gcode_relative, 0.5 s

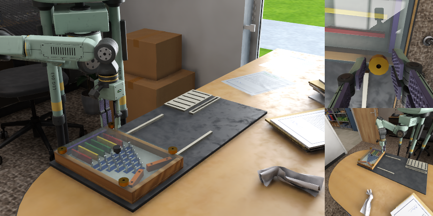R 539 66 79, 0 0 -100, -72 -70 0, 36. Base. Camera 1732 -3 668, -89 18 -42, 21 98 -1

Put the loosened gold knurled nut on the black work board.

G91 G1 X0.0 Y0.0 Z0.0 A0.0 B0.0 C-0.3 S20.4
